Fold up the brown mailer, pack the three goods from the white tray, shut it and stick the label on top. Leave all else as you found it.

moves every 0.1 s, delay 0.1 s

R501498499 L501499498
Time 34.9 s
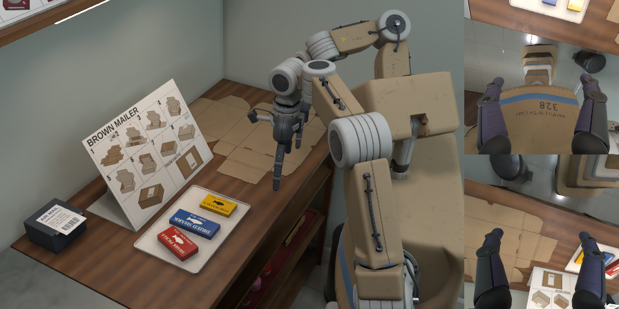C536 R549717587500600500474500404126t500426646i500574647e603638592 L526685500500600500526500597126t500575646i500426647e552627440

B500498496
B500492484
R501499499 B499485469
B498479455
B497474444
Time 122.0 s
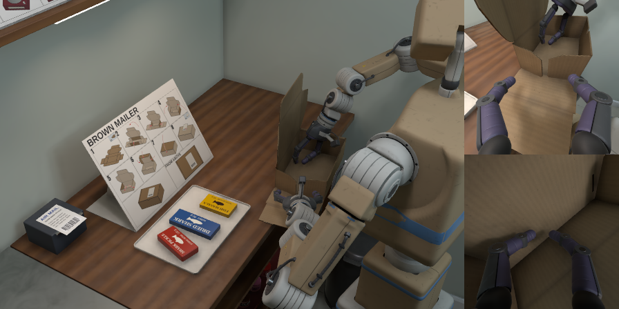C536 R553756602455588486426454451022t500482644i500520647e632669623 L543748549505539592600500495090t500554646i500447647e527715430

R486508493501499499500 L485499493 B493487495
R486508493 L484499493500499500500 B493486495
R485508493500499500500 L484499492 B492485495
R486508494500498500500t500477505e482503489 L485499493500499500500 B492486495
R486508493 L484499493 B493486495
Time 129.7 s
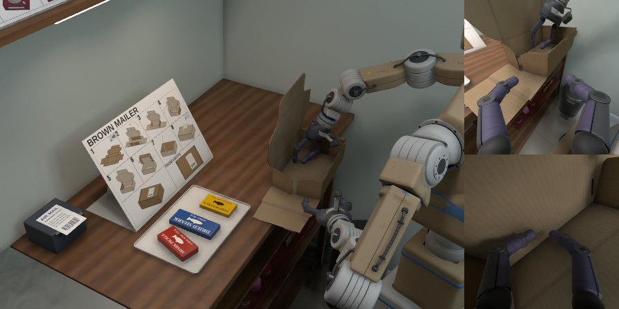C536 R552756603454588487426454451022t500481645i500520647e635672604 L563748538490529595599500510080t500549646i500452646e558704423

L526521502504499500500
L515511503
hold
hold
hold
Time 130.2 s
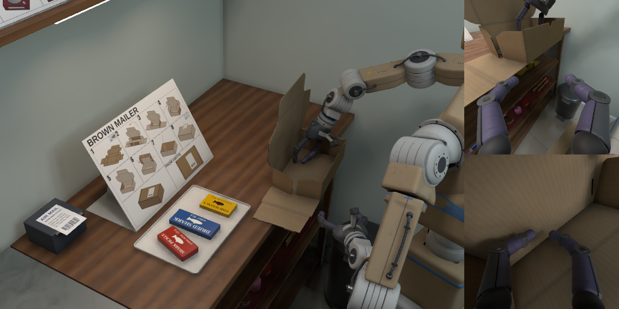C536 R552756603454588487426454451022t500482645i500520647e635672603 L574758538490524597599500511080t500549646i500452646e568712425

hold
Rt500481504
Rt500486503i500521499
Ri500538500
Ri500538500
Rt500485504i500526500
Ri500518499
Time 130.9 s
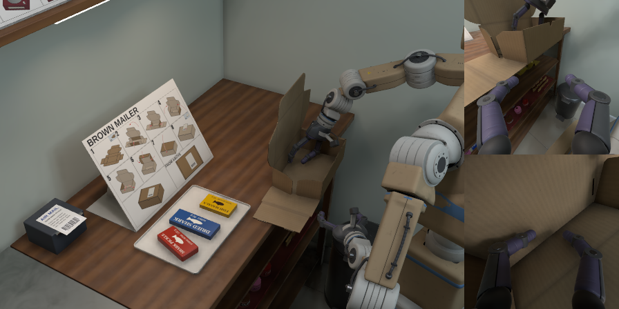C536 R552756603454588487426454451052t500482644i500551648e635673603 L574758538490524596599500510080t500549646i500452646e568712425

Ri500512499
Ri500508499
Ri500511497
Ri500514495
Ri500516494
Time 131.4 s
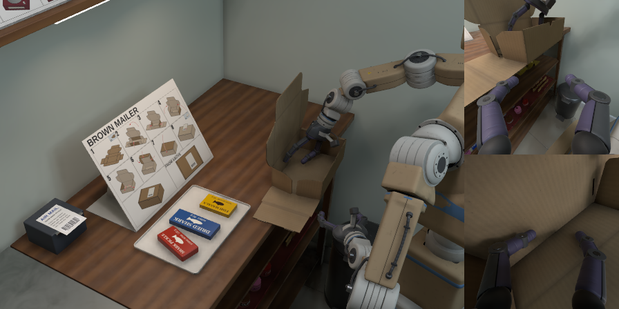C536 R552756603454588487426454451068t500483644i500568648e635673603 L574758538490524596599500510080t500549646i500452646e568712425

Ri500515494
Ri500511495
Ri500506497
R503506499 L498507500502501501500
R503508499 L494522500506503501500
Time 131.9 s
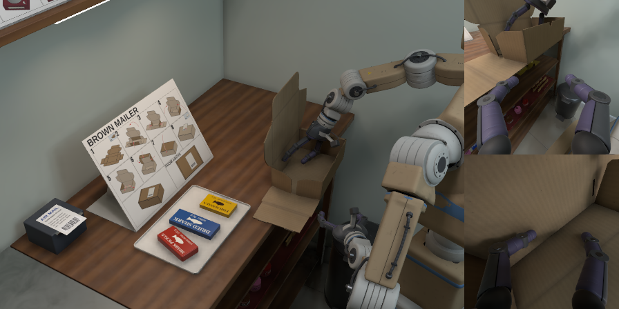C536 R552756603454588487426454450077t500483644i500576645e635673604 L574759538490524597599500510080t500549646i500452646e568712425

L485525504507503502500
R503508498 L474514511506502503500
L475499512502501505500
Ri500503499 L487487506498501509500
L497482502496502512500
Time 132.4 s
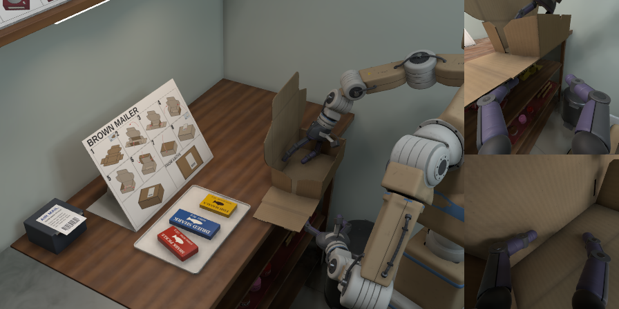C536 R552757603454588487426454450077t500484643i500578644e635673603 L564765542493515599600506506080t500549646i500452646e567716431

L501482501497502514500
L502483503499503516500
L503483506499503518500
L503484509499503518500
R503507498 L505486512499504518500
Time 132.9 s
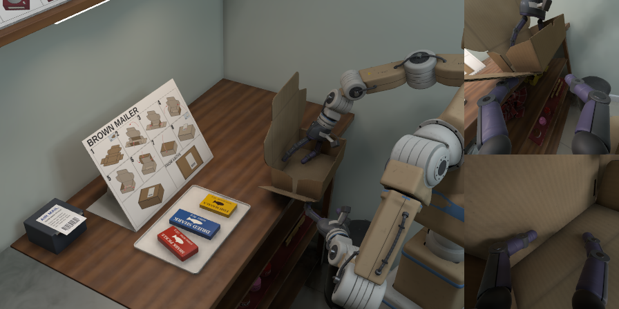C536 R552757603454588487426454451077t500484643i500578644e635673603 L564756544492518598594535501080t500549646i500452646e562712429

L505485513500503517500
L505479513500503515500e492500506
L505478513499503515500e491499506
L505481513499503516500e494501508
L503480515499503514500i500500501
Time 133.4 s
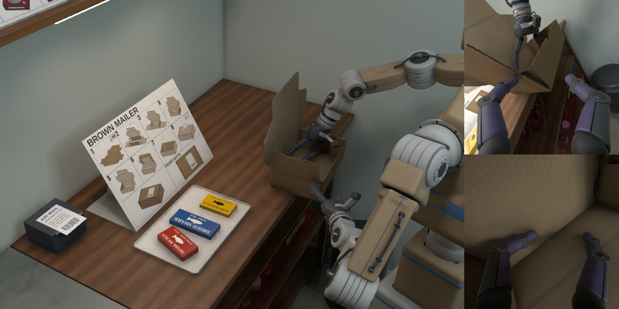C536 R552757603454588487426454451077t500484643i500578644e635673603 L566747551492517598579561495080t500549646i500452646e559712432

L501472518498502511500
L500475519497501507500
L500488518497501502500
L502499518496500495500
L506504519494498488500i500501500
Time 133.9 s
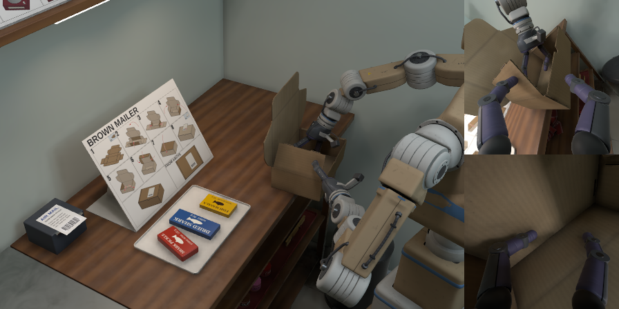C536 R552757603454588487426454451077t500484643i500578644e635673603 L566738560493521598570570490081t500549646i500451647e556714438

L509507520492496484500
L508511518491495484500
L506511511491499489500
L502506502492506497500i500502500
L498503496492511501500
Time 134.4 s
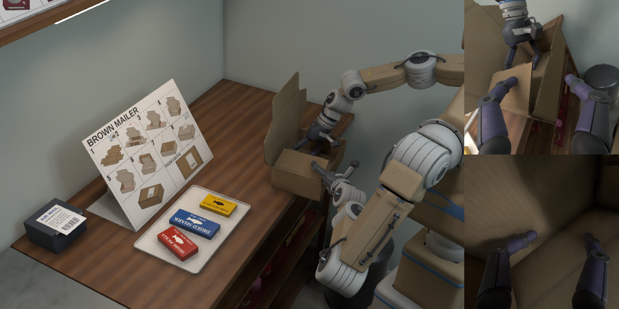C536 R552757603454588487426454451077t500485643i500578644e635673603 L569743568495535593585551485081t500548646i500450647e557718448

L497502494491512503500
L497502494491512503500i500503500
L497502494491512503500
L497502494492513503500
L497501494492513503500
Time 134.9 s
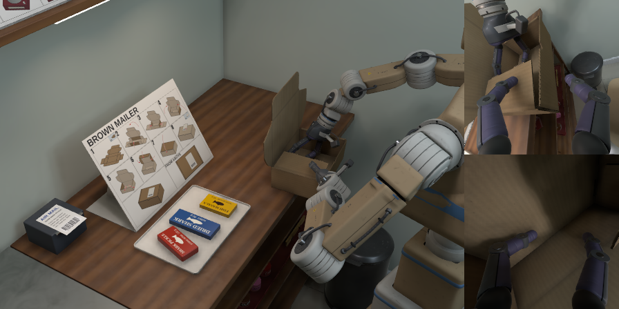C536 R552757603454588487426454451077t500484643i500578644e635673603 L567745566511549586576552461081t500548646i500451647e543709450

L497501495492513503500i500504500
L497501496493513504500
L497500496493513504500
L497500496493513503500i500505500
L496501496493514504500
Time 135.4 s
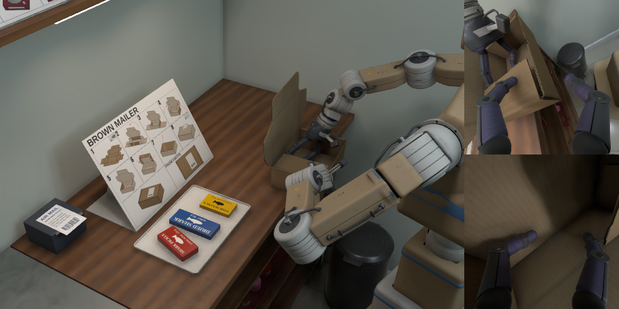C536 R552757603454588487426454451077t500484643i500578644e635673604 L565745563527561575560550437081t500548646i500451646e534700456

L495501497494515505500
L494500499494515505500i500505500
L494500499495515505500
L493500499495515505500i500505501
L493500499495516505500
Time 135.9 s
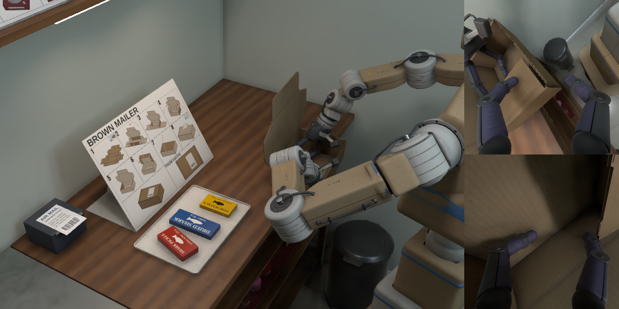C536 R552757603454588487426454451077t500484643i500578644e635673604 L562746561540571559535547419079t500548646i500452646e529694465

L493500500494515506500
L491500501494512507500i500503500
L490501502494511508500i500502500
L489501503495511508500i500501500
L491500503496508507500
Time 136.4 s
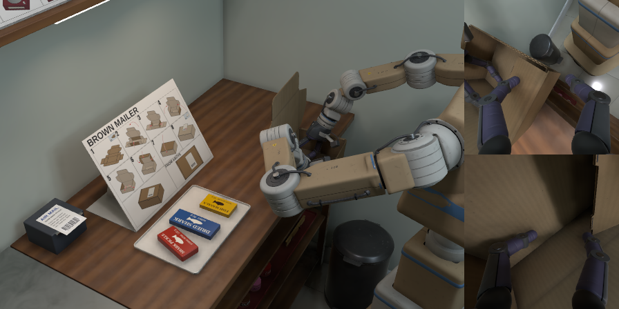C536 R552757603454588487426454451077t500484643i500578644e635673604 L557747561543580541508542409078t500549646i500454647e526687478

Li500501500
Li500501500
L501500499499500500500
Li500501500
Li500501500
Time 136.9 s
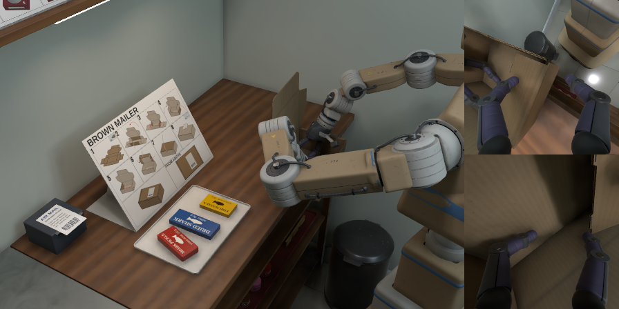C536 R552757603454588487426454451077t500485643i500578644e635673604 L555747561542583536501539408079t500549646i500453647e526684484

L500500501500500502500t500495500
R503508498 L500500504502500505500i500501500
R503509498 L499501505503501507500i500501500
L499501505503501507500t500498500i500500501
L499501506504501507500t500496500i500500501
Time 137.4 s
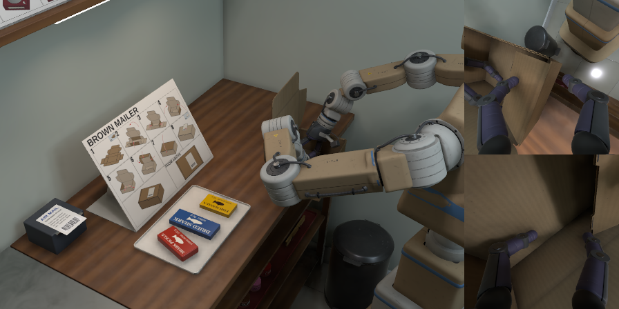C536 R553757603454588487426454451077t500485643i500579644e635673603 L554748563535586538495542410075t500544646i500452647e526684484

L499502505504502507500t500496500i500501500
L499503504500503509500t500496500i500499500e501495510
L499505503494505512500t500496500e503489524
L499506503490506514500t500495500e506484534
L499507503489506515500t500495500e509479539
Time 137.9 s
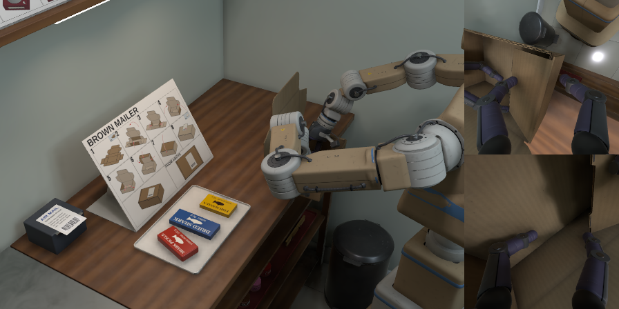C536 R553757603454588487427454450077t500485643i500579644e635673604 L553750565523591534483539409071t500538646i500450646e526682488

L499507503489507515500t500495500e512476540
L498507502489507516500t500495500e516476541
L498506501491506515500t500495500i500501500e516479534
L498503499494505512500t500495500e513482525
L498502497496503510500t500495500e510486517
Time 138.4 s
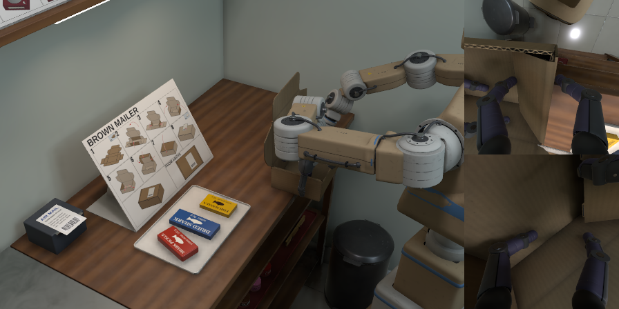C536 R553757603454588486427454450077t500486643i500579644e635673603 L552754566500599516464515408064t500530646i500450646e532670507

L498502497497503510500t500495500i500501500e510487515
L498503498498504510500t500495500i500501500
L498502498498504509500t500495500
L497502498498503508500t500495500e511497513
L497501498498501507500t500495500
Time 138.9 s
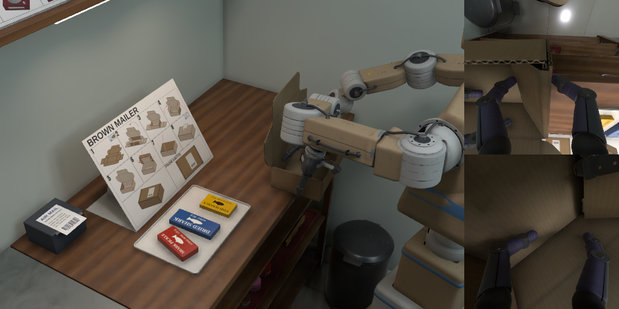C536 R553757603454588486427454450077t500486643i500579644e635673603 L550755565484598512457504410057t500523646i500449646e537665515

L497500498498500506500t500495500e509494510
L498500497497500503500t500495500i500502501
L498500496497500502500t500495500e508494509
L498499496497500502500t500495500i500501501e507494507
L499499497496500502500t500495500i500501500e508496507
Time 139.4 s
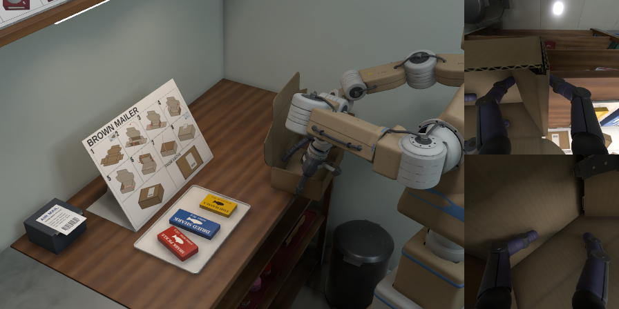C536 R553757603454588486427454450077t500486642i500579644e635673604 L548756564476597508456496410052t500515646i500447646e541662519

L499500497496499502500t500495500i500501500
L499500497497499501500t500495500i500501500e506496505
Lt500495500i500501500
Lt500499500i500503501
Lt500490494i500522500
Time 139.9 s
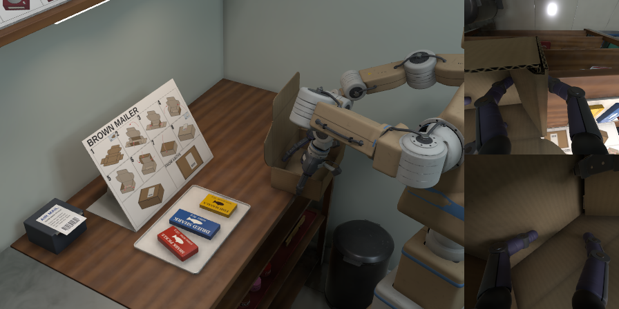C536 R553757603454588486427454450077t500486642i500579644e635673603 L548756563475597503456491410047t500508646i500444646e544660522

Lt500480488i500541496
Lt500474483i500551490
Lt500476484i500535492
Lt500468481i500536488
L502498501i500533488
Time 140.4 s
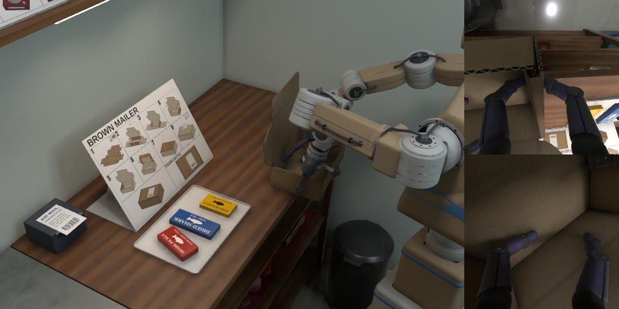C536 R553757603454588487426454451077t500486643i500579644e635673603 L547756563475597502457491410016t500501643i500469646e544660522

Lt500473484
Lt500477485i500525490
L504497505
Lt500477484
L504498505499501501500t500476483
L504499505495501503500
L504500505492500504500t500477484i500526489e527498520
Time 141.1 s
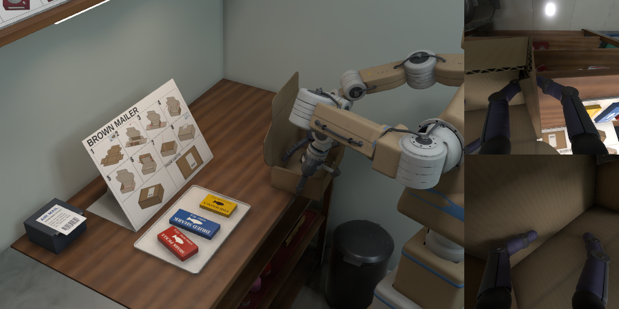C536 R552757603454588487426454450077t500485643i500579644e635673603 L547756562474596501456489411003t500496643i500477644e545660523

L504500505491500504500
L504501505494500503500
hold
L503502503500501500500t500478484
L503502503500501500500
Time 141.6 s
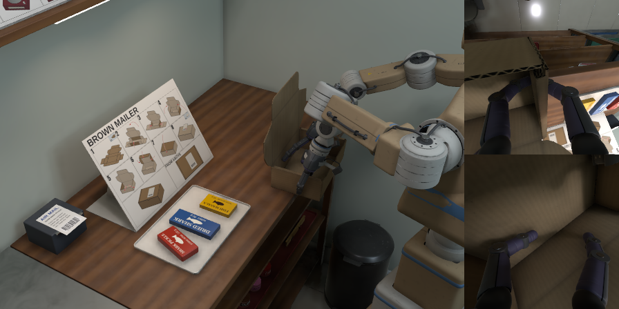C536 R553757603454588487426454450077t500485643i500579644e635673603 L547756562468594489458476413003t500497644i500477644e554660530

Lt500477484
hold
hold
Lt500487493i500513496
Lt500501500i500501500
Lt500502500i500498500
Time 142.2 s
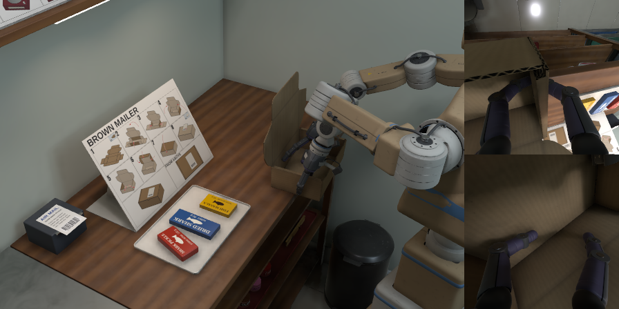C536 R553757603454588487426454451077t500485643i500579644e635673603 L547756562468594489458475413005t500499645i500477644e555660530

Lt500503499i500496500
Lt500501499i500495501
Lt500500499i500498500
Lt500499499
hold
Li500498501
hold
L500497499504500498500t500498498
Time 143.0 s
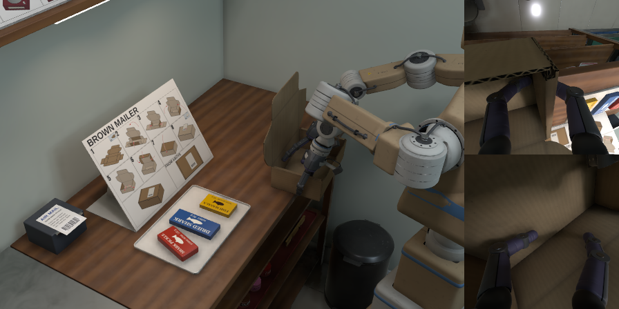C536 R553757603454588487426454450077t500485643i500579644e635673603 L548757563468594489457476413012t500504645i500475644e555661530

L499493499510500495500t500497498i500497501
Ri500501500 L498490499513500493500i500499500
Ri500499500 L499489500514499493500t500496498i500504499
L499489501515499493500i500508499
L499488501516500492500t500495498i500510499e469492468
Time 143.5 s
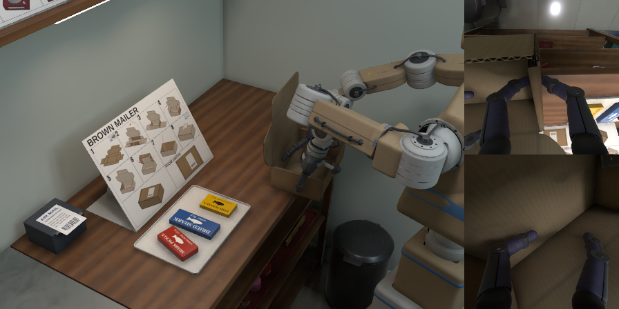C536 R552757603454588487426454451077t500485643i500579644e635673603 L547753564478597511457501410013t500506645i500477644e539656518

Ri500498501 L499488501516500492500i500508500
Ri500497501 L500488501515500492500t500493497i500505500
L496479503512500493500t500492496
L490463507t500490496
Ri500498501 L485463506502500499500t500489495i500502499
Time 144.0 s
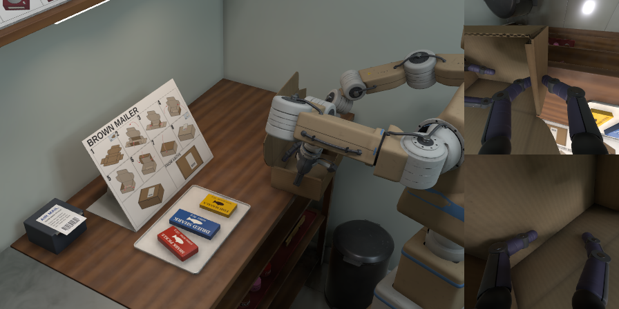C536 R552757603454588487426454451075t500485643i500577644e635673603 L546745564489594533459525413007t500507646i500483644e528654503

Ri500497501 L481479501t500489495i500503499
Ri500496501 L484499496t500500498i500501500
L493511496t500518503i500498502
L499514498t500520504i500497502
L500510499t500516503
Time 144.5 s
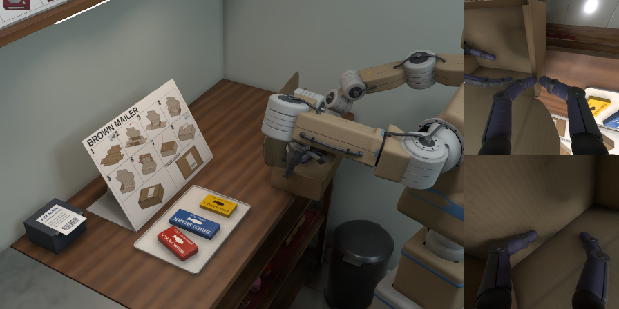C536 R552757603454588487426454451071t500485643i500573645e635673603 L539740565489593534459527413007t500508644i500484644e526650497

R501499500500500500500 L501498499500500500500i500495503
L501498500499500500500i500495504
R502501500 Li500496503
Rt500486504i499504499 Lt500501500i500499501
Rt500486504i499504499 L502498499i500501500
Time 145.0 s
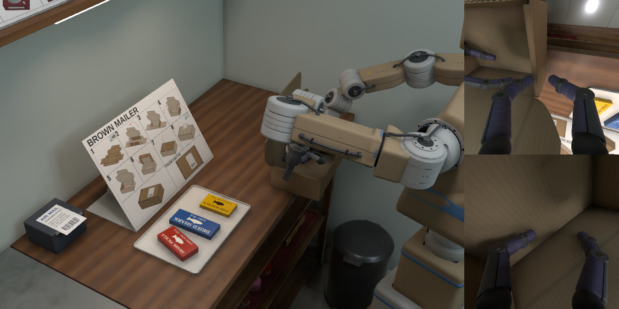C536 R552756603454588487426454451071t500482644i500569646e635672603 L539740565490593534459527413024t500520646i500479647e526651497

R504505500i499505498 L501500499
R507515499500500499500i499505498 L501506498
R510523498500499499500t500485504i499505498 L501510497
R508521496i500497501
hold
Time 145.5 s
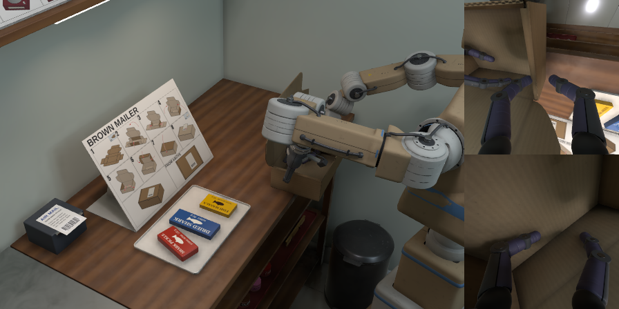C536 R553759604454588487426454451065t500492639i500574645e636674603 L539742565489593534459527413028t500520646i500476647e525652497

Li500506499
hold
L499500498i500507498
Li500508498
R500499499500500500500 L500499499500500500500i500509498
Li500509498
R502503500 Li500510498
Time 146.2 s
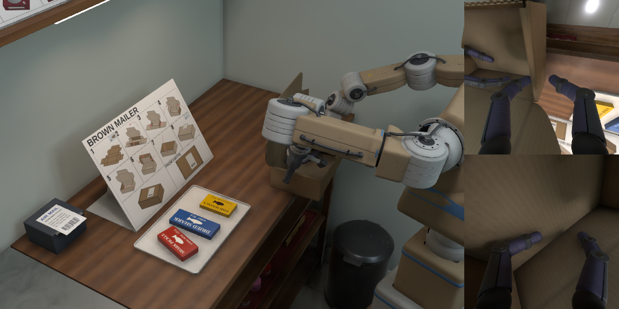C536 R553758604454588487426454451063t500490640i500570646e636674604 L539743565490593534459527413027t500520646i500476647e526653497

hold
Li500511497
R504509500 L499500497i500512497
R506517497500499498500 L497502497
R506521495 L497503496499500501500i500513496
L497502496
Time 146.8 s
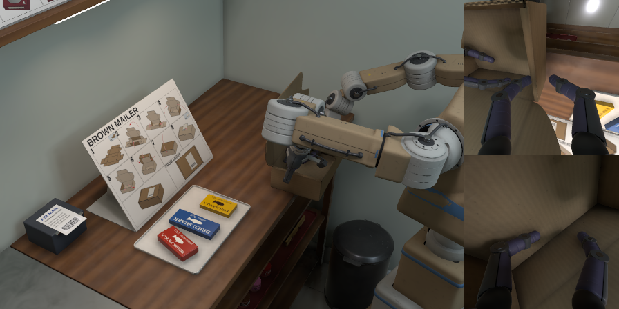C536 R553759604454588487426454451062t500491639i500570646e635674603 L539743565490593535458528413027t500520646i500477647e525653497

Li500514496
hold
R503514493 Li500514496
R505507493 L498503497498500502500t500496501i500505499
R507493494 L500505500495499507500i500502499
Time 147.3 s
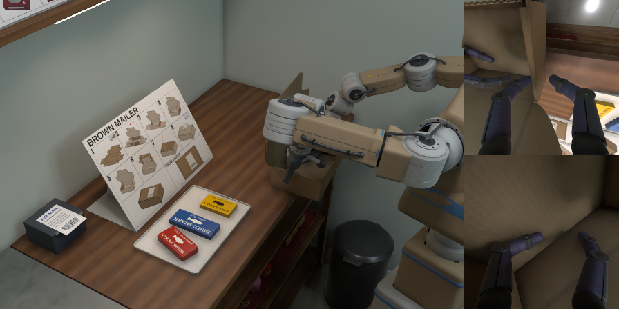C536 R554760604454588487426454451059t500495637i500570646e635675602 L539743565489593534458527413026t500520646i500478647e525653497

R514476499 L503506503493499511500t500495500
R522461505 L506505505492499513500t500494500i500501500
R528453508 L508505506492499513500t500494500
R534452510e531468532 L508505506493500513500t500495500
R536458511 L505504504495500511500t500494500
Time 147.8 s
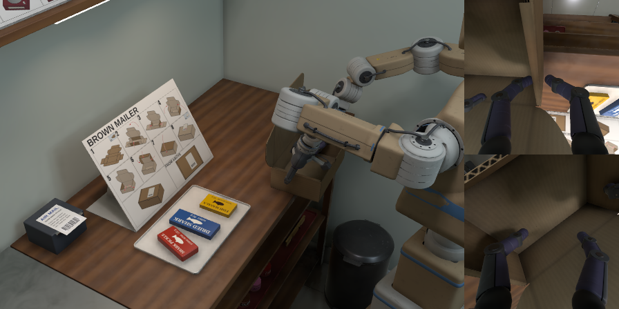C536 R561745605455588487426455451085t500468648i500570646e645666617 L540747567472593522456508411017t500512646i500478647e535653513

R537466512500499499500 L503501502t500497499i500504499
R535472511 Lt500489495i500518494
R529480509 Lt500481488i500532485
R521488507 L496499499500501500500t500475483i500538477
R510493503 L486499501500503500500t500476484i500536478
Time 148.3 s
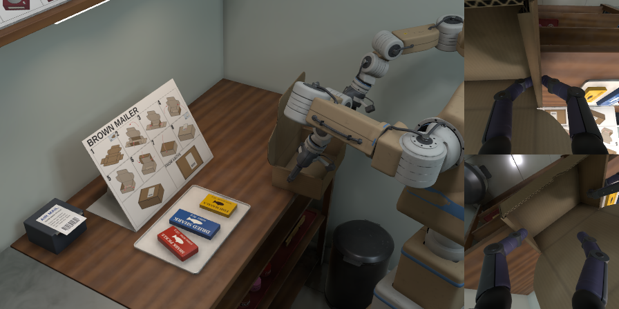C536 R579729611455588487426455451086t500468648i500570646e663655629 L541748568463591518456500410004t500506645i500485645e541655519

L476498503500505500500t500476485i500536478
L470498504500507500500
L466499504500508500500
L463498505500509500500e489498489
L461498506501509500500e491498490
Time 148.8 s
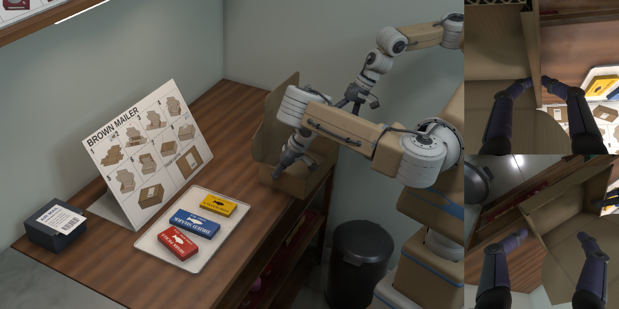C536 R581727613455589487426455450086t500468648i500570646e665654630 L527748571466592521446499416003t500505644i500485645e536654514

L461498506501509500500
L462498506500509500500
Re497500499 L463498506500509501500e496511494
L468499504501508501500
L474499503501507500500
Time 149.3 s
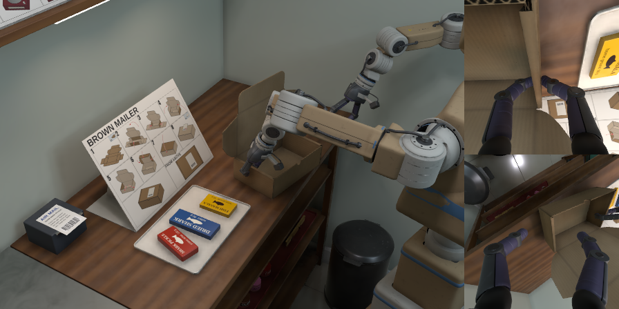C536 R581727613456589487426455450086t500468648i500570646e665654630 L506748575470592527432499426003t500505644i500485645e532655509

L481498502500505500500
L492498501
hold
hold
hold
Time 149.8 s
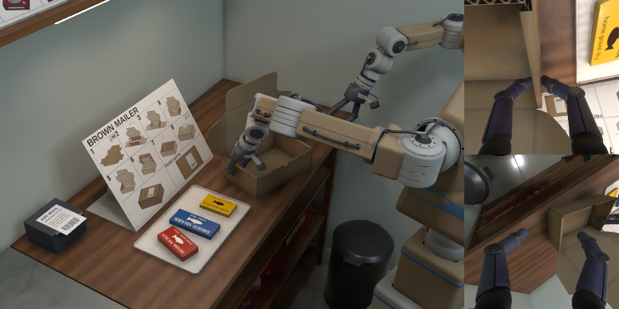C536 R581727613456589487426455450086t500468648i500570646e665654630 L497748576472592529427500431003t500505644i500485645e532657509

hold
Rt500507498i500488501 Lt500486493i500522490
Ri500487501 Lt500499499i500502499
Ri500488500 Lt500502500i500498500
Ri500489500 Lt500503500i500496500
Ri500489500 Lt500514500i500491500
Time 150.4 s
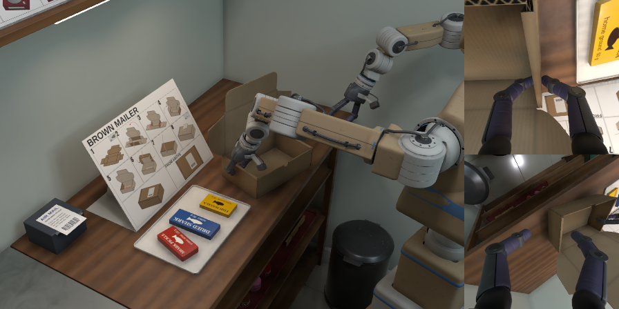C536 R581727613456589487426455450067t500474646i500558647e665654630 L497748576472592529427500431007t500507645i500484645e532657509

Ri500488500 Lt500526501i500476501
Ri500489500 Lt500537501i500468501
Ri500488500 L501498498t500533501i500470501
Ri500488500 Li500484500
Ri500488500
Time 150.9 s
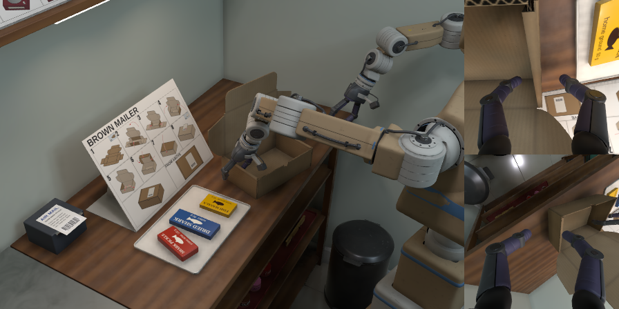C536 R581727613456589487426455450051t500475646i500542647e665654630 L497748576472592529427500431074t500544646i500453647e532657509

Ri500488500
Rt500503499i500496499
Rt500511496i500485496
Rt500502499i500496499
Rt500505499i500488498 L501494499
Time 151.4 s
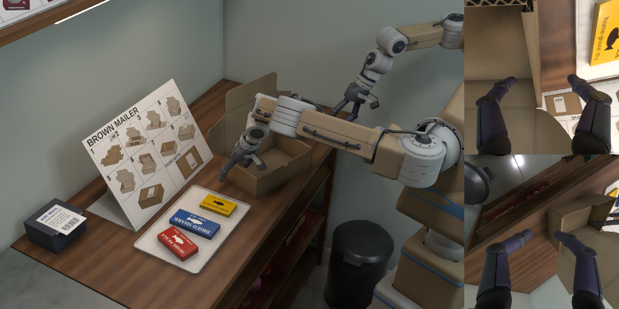C536 R581727613456589487426455450032t500478645i500527646e665654630 L497748576472592529427500431089t500553646i500447647e532657508

Rt500493502i500503502 L502484499
L502473499
L501463498
L498467492
L491484478
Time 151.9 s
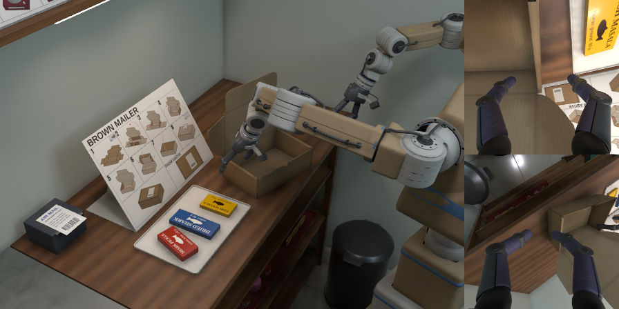C536 R581727612456589487426455450033t500475646i500524646e665654630 L497735576472591530427500431089t500553646i500447647e530648505

R501499499 L483498466
L477504458
L476505453499501499500e486499465
L474505448e488498464
L474504448e489505461
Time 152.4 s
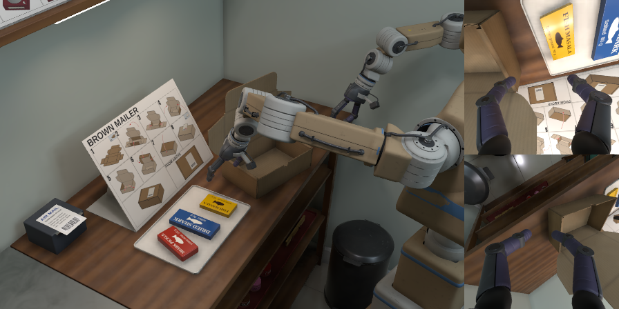C536 R581727612456589487426455450034t500475646i500525647e665654630 L487735558472592529427500432089t500553646i500447647e523647489

L473504447499500499500e491510460
L472505445
L472505445
L473505448
L475504452499500500500
